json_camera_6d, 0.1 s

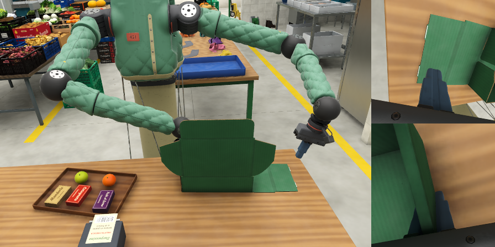R -7 217 1188, 4 96 27, -100 2 10, 9. L 443 121 1107, -27 83 48, -96 -27 -7, 0. Base. Camera 778, -6 -88 -48
{"right": {"position": [-0.007, 0.217, 1.188], "rotation": [-0.087, 0.273, -0.958, -0.995, 0.019, 0.095], "gripper": 0.009}, "left": {"position": [0.443, 0.121, 1.107], "rotation": [-0.072, 0.482, -0.873, -0.960, -0.272, -0.071], "gripper": 0.000}, "base": [0.000, 0.000, 0.000]}

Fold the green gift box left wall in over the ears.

{"right": {"position": [-0.008, 0.220, 1.191], "rotation": [-0.107, 0.266, -0.958, -0.986, 0.096, 0.137], "gripper": 0.000}, "left": {"position": [0.455, 0.128, 1.112], "rotation": [-0.064, 0.480, -0.875, -0.957, -0.277, -0.082], "gripper": 0.000}, "base": [0.000, 0.000, 0.000]}
